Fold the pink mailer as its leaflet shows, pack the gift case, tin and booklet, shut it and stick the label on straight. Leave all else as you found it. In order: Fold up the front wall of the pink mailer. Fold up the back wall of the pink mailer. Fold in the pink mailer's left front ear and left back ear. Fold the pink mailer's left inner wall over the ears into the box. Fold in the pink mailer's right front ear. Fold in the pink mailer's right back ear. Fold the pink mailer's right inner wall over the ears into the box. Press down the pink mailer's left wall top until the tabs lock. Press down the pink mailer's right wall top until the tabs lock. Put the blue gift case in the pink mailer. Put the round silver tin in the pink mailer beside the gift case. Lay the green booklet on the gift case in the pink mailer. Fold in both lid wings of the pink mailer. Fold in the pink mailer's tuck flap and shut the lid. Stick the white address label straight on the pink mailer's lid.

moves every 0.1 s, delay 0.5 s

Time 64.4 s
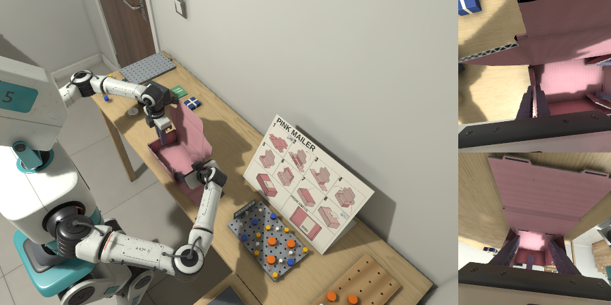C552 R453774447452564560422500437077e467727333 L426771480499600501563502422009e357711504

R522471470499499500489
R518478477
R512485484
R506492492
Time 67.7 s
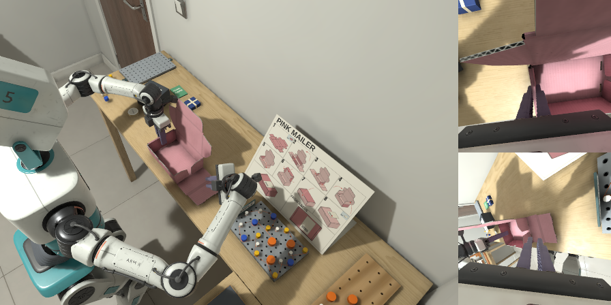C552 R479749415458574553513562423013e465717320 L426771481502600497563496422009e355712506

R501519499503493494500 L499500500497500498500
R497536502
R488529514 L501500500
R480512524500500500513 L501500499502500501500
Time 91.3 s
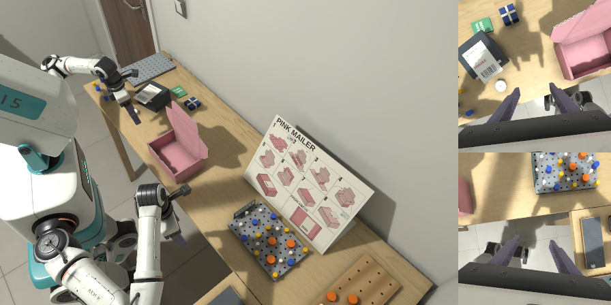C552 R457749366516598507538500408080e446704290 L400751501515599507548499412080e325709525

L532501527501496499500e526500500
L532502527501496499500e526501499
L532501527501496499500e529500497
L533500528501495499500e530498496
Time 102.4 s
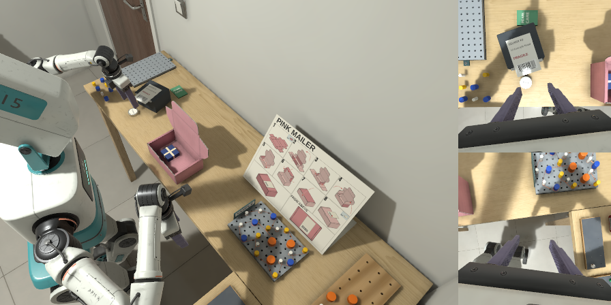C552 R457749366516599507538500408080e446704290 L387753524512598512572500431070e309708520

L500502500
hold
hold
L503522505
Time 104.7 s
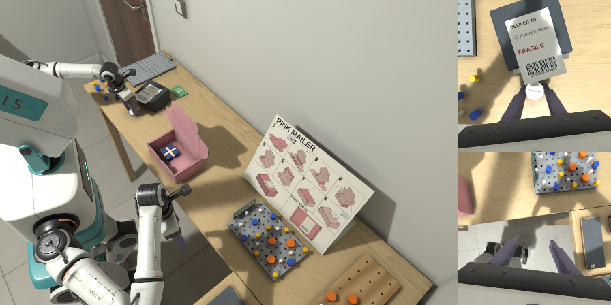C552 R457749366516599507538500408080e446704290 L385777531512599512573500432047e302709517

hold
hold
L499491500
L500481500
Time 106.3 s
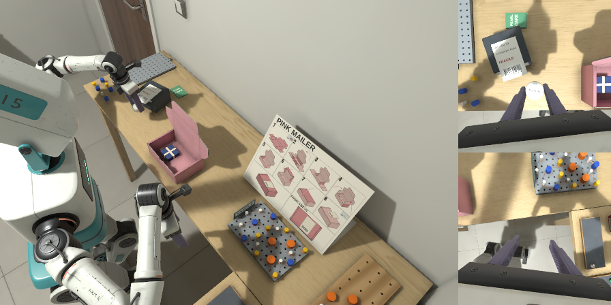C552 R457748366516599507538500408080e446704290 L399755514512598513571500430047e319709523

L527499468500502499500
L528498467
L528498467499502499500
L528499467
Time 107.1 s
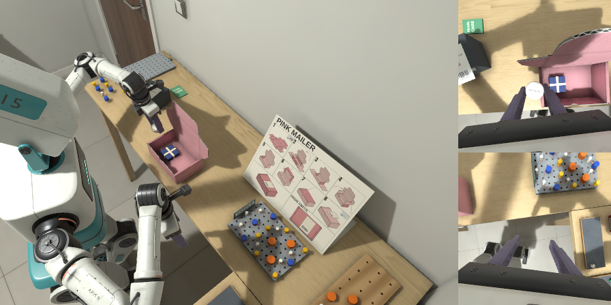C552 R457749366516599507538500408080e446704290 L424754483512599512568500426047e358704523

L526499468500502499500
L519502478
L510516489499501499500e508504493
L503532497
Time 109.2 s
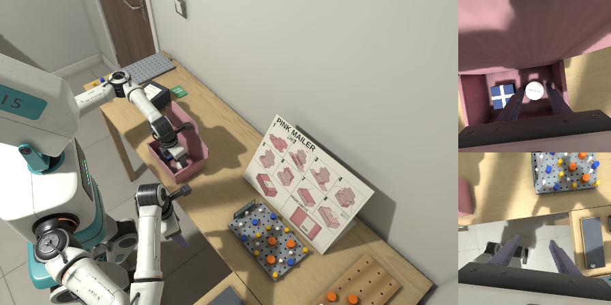C552 R457749366516599507538500408080e446704290 L448777454514598511563500423059e392713505

L493472507
L486490514501500500505
L477497523
L470497529501500499509
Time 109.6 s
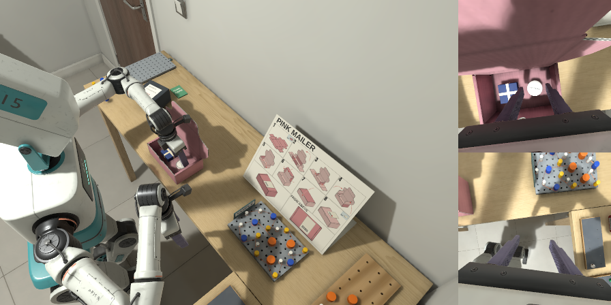C552 R457749366516599507538500408080e446704290 L448764454514598511563499423059e392708505

L467497531
L466498531501500500511
L467498531501500500500
L467497531501501499503
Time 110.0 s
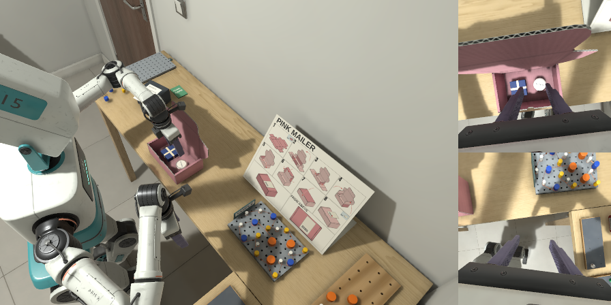C552 R457749366516599507538500408080e446704290 L444754458514598511563500422059e389702507

L465496531
L465496530501500500504
L469497531
L477498533501500500503
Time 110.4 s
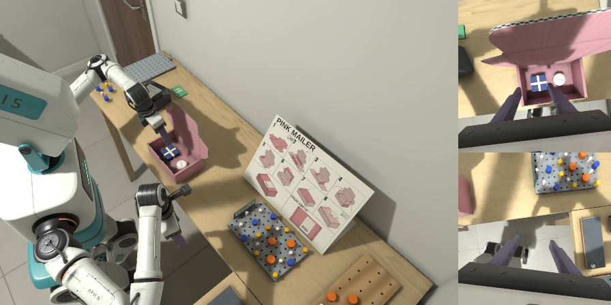C552 R457749366516599507538500408080e446704290 L429753472516598513563500422071e373703518

L492500538501500499500
L506501542502500499504
L515502544e490500500
L519502545501500499503
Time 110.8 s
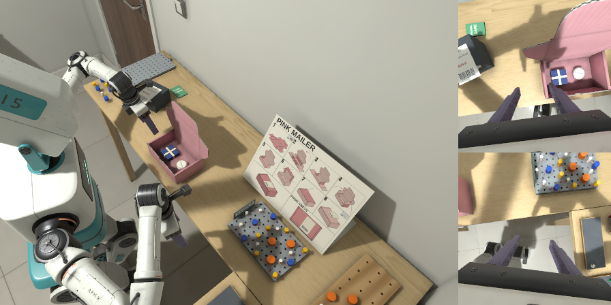C552 R457749366516599507538500408080e446704290 L414751486518597513562499422078e351705525

L519501545
L516501544502500499504
L515501544
L515501544502500498503
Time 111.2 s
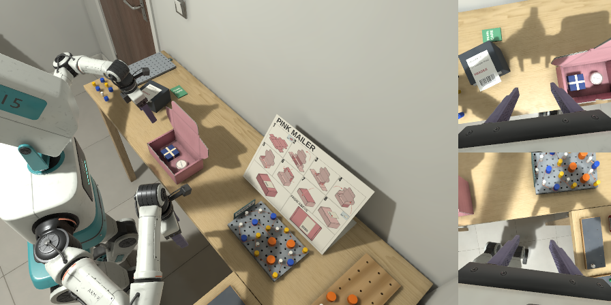C552 R457749366516599507538500408080e446704290 L412751503519597515562500422085e336707526

L515502543
L515501544502501498504
L516501546
L517501549502500498504
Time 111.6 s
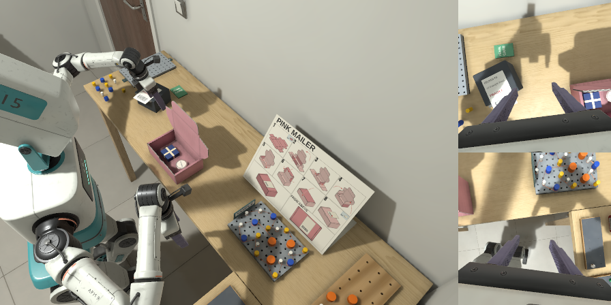C552 R457749366516598507538500408080e446704290 L420752523520597515562500421092e335707526

L517501550
L516502548502500498500
L512509533
L507517517
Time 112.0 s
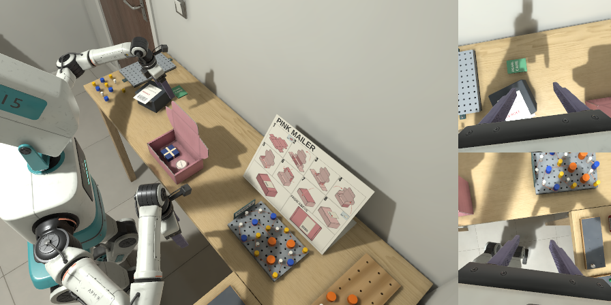C552 R457749366516598507538500408080e446704290 L426752543522596516561499421099e339708526

L504521506
L501520501
L500511500
hold
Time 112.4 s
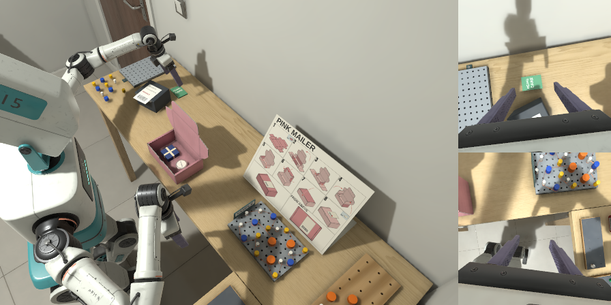C552 R457749366516598507538500408080e446704290 L433754564524595518561499421103e348707525

L501500499
hold
L501503500
L503519503500501500500
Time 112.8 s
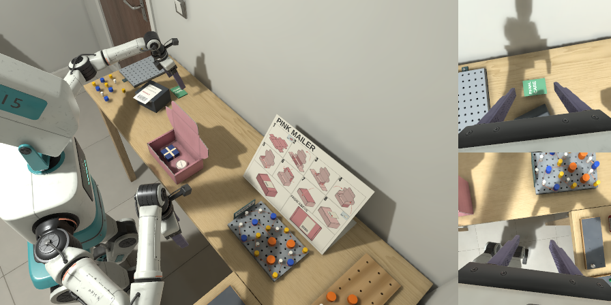C552 R457749366516599507538500408080e446704290 L434762567524595518561500421103e350710525

L505536506
L504536505e502507499
L501526502
L500512500
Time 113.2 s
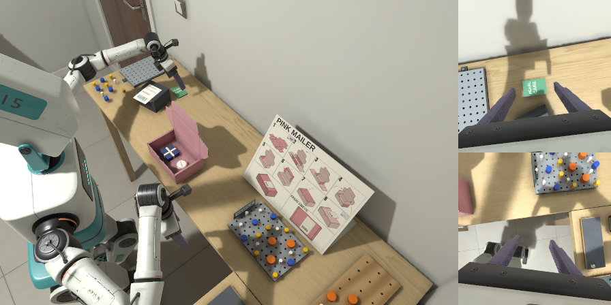C552 R457749366516599507538500408080e446704290 L434762566525595519561500421103e349710525

hold
hold
L499500500500500500473
hold
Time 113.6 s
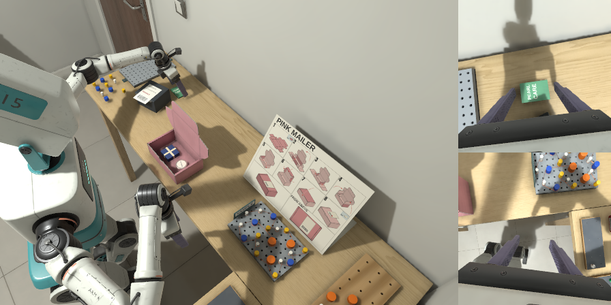C552 R457749366516599507538500408080e446704290 L436776568525595518560500420103e351713525

hold
hold
hold
hold
L500500500500500500496
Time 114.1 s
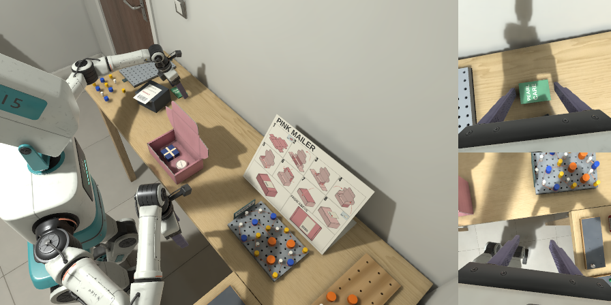C552 R457749366516599507538500408080e446704290 L436777568525595518560500420103e351714525

hold
L500496500
L500478500
L500462500
L500471500
L501490500
hold
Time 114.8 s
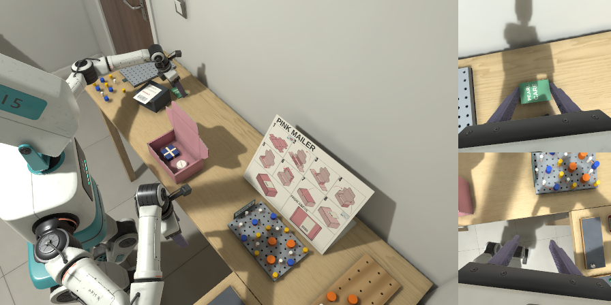C552 R457749366516599507538500408080e446704290 L436777568525595518560500420079e350714525

hold
L500490500
L500481500
L499475498
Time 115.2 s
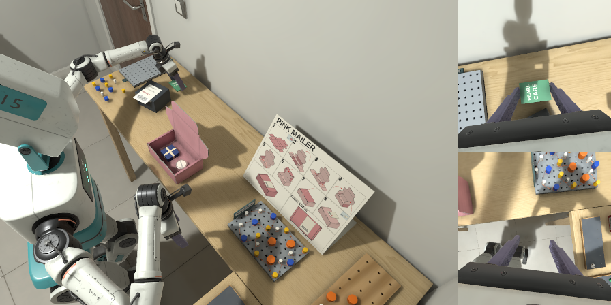C552 R457749366516598507538500408080e446704290 L436766568525595518560500420079e351711525

L498475493
L493483478
L488493464
L484498454
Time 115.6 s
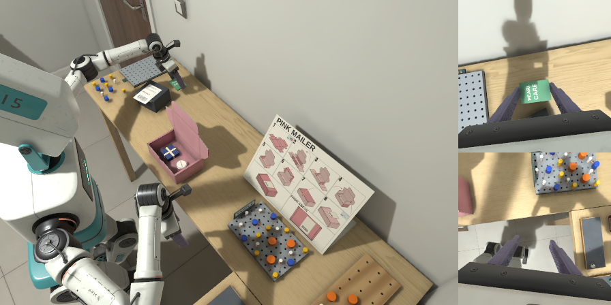C552 R457749366516599507538500408080e446704290 L436763568525595518560500420079e351710525

L483499449
L484499451499499501500
L485499455
L486499458
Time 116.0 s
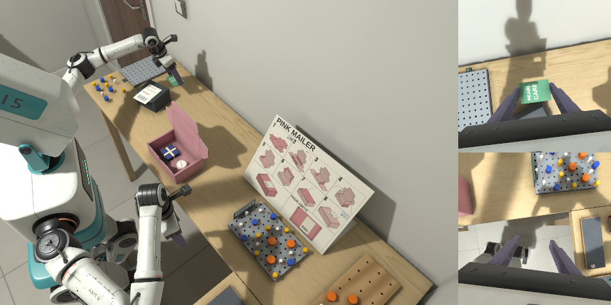C552 R457749366516599507538500408080e446704290 L434754561525595519560500420079e349707525

L486498458
L486498458
L486498458
L485498458499499500500
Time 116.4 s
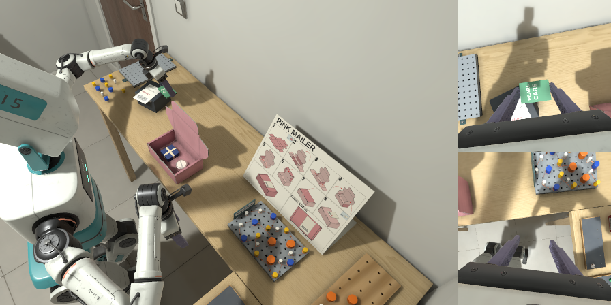C552 R457749366516599507538500408080e446704290 L426753538525595520561501421079e336708526

L484497457
L482497456
L482497457499500501500e504493500
L487498459
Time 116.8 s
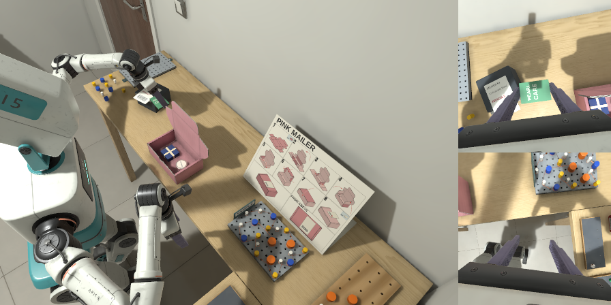C552 R457749366516599507538500408080e446704290 L420753522525595520561501421079e333708526

L496499461
L513501465
L528502470499499500500
L535502473
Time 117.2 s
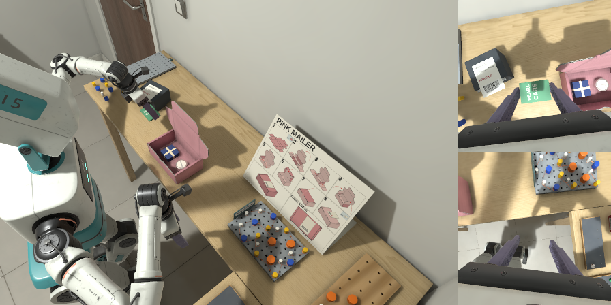C552 R457749366516599507538500408080e446704290 L413751503525595520562500422079e333707526

L536502473
L536502472
L536503472
L530507477e534498484
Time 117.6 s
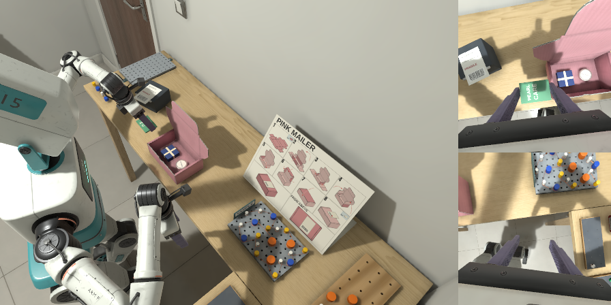C552 R457749366516599507538500408080e446704290 L414751487524595520562500422079e344705526

L522514484500499499500e523502488
L511527491e510512496
Re500501500 L503539497e501518501
L500535500
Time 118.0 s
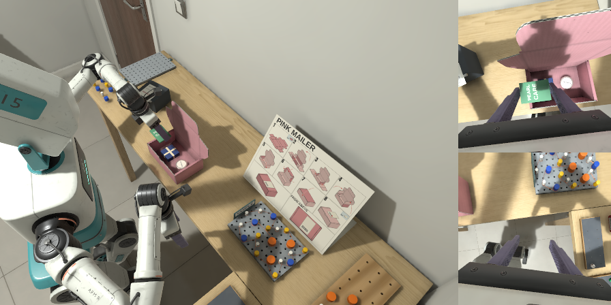C552 R457749366516598507538500408080e446704290 L430752475523595519563500422079e367703521

L500524501
L500514500
L499509500
hold
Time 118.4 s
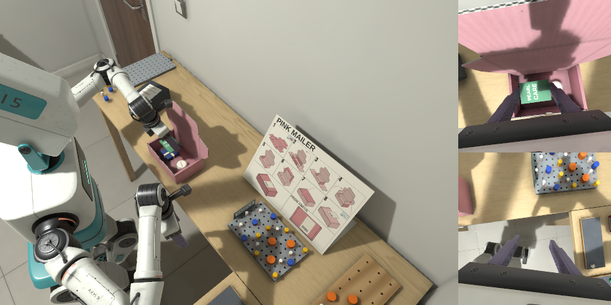C552 R457749366516598507538500408080e446703290 L438761468524595520564500423079e378705515

hold
hold
hold
L500500500500501500513
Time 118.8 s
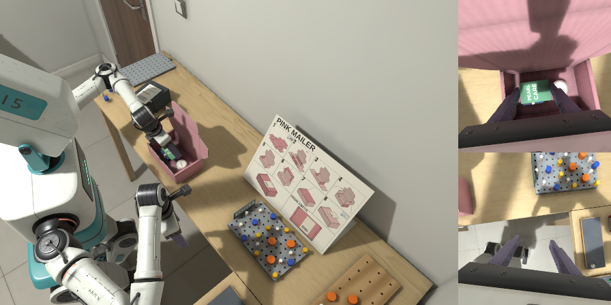C552 R457749366516598507538500408080e446704290 L438771469524595520564500423079e377711516

hold
hold
hold
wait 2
L500497500
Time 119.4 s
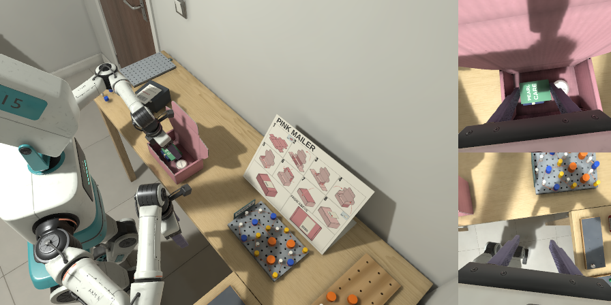C552 R457749366516599507538500408080e446704290 L438772469524595520563500423079e377711516

L500483500
L501468500
L500462500
L500463500
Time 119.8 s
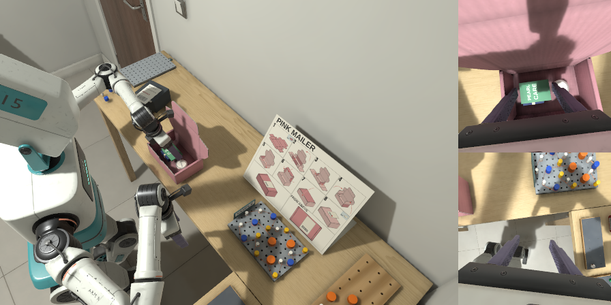C552 R457749366516599507538500408080e446704290 L438772469524595519563500422092e377711516

L500472500
L500482500
L500491500
L500497500
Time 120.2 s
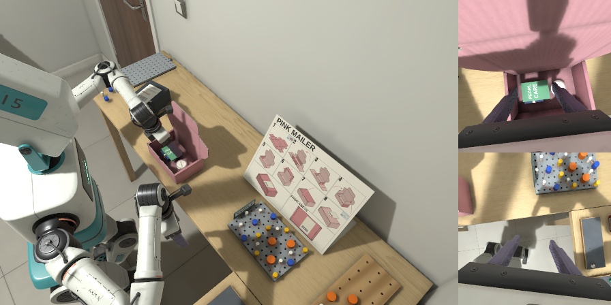C552 R457749366516599507538500408080e446704290 L438764469524595519563500422092e377708516

hold
hold
B499500501
B495500510
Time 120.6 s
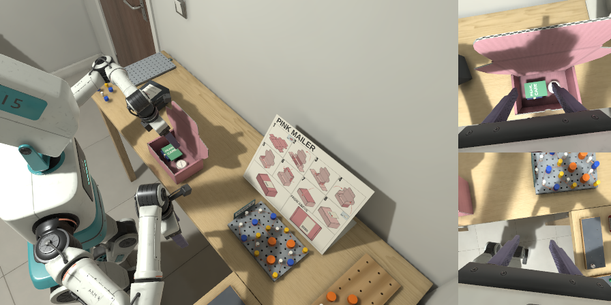C552 R457749366516599507538500408080e446704290 L438751468524595519563500422092e378702515

B487500526
L499500501500499500500 B479499543
R498499501 B473499556
L499500500 B470498562
R500500501 L499500500 B470498561
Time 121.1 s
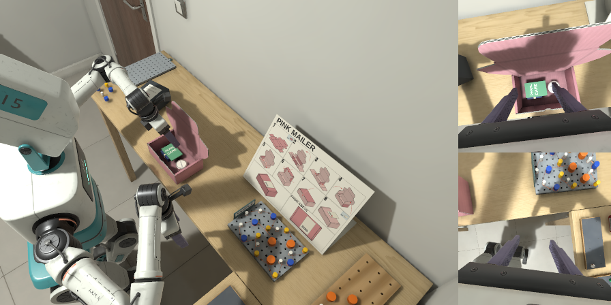C552 R457749366516599507539500408080e446704290 L438751469524595520563500423092e376702515

B474499554
B480499541
B488499524
R501501499
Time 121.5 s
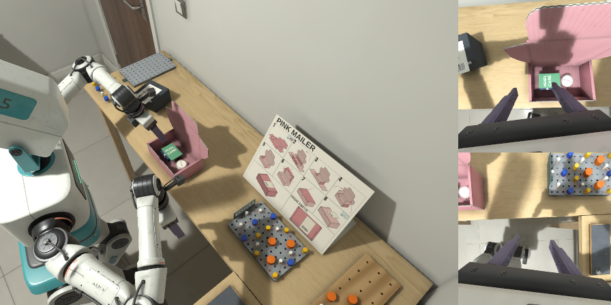C552 R452749376515599509549500413080e449704299 L420751475521595522573500431092e355702513

L502500500
R501500500
hold
hold
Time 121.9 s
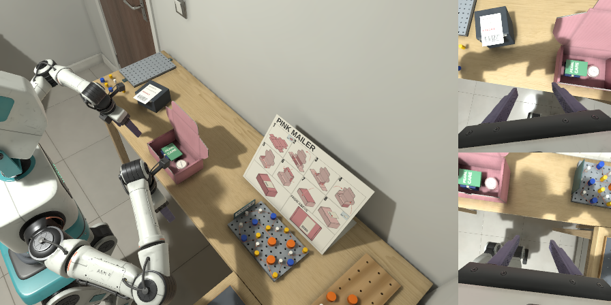C552 R442749388513599511563500422080e453704311 L394751480518595526583500444092e324702507

hold
R503499504501503502497 L504498502498497499496
R507498509502508503493 L508496504495493498490
R510497514503512505500 L512494506493489497500
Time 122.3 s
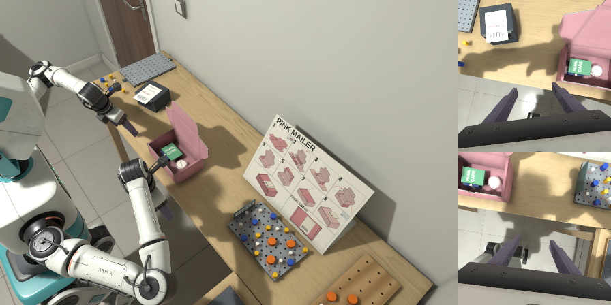C552 R441749388513599511564500423080e453704312 L393751480517595526584500445092e322702506

R512496518504515506492 L516493507491486496491
R514495520505516507500 L517492508490485496500
R514495520505516507495 L517492509491485497494
R514495519504516508500 L517491508491485497500
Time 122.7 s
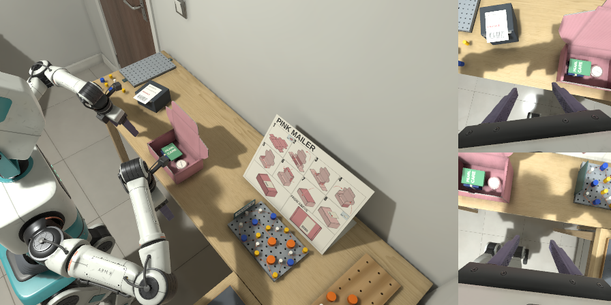C552 R442748389512599511562501422080e453704312 L393750481517595525585499447092e322702506

R514495519504516508496 L517491508490485497493
R514494519503516507500 L517492509490485498500
R514494519503516507495 L517492509491485498493
R514495520503516508500 L517492508491485498500
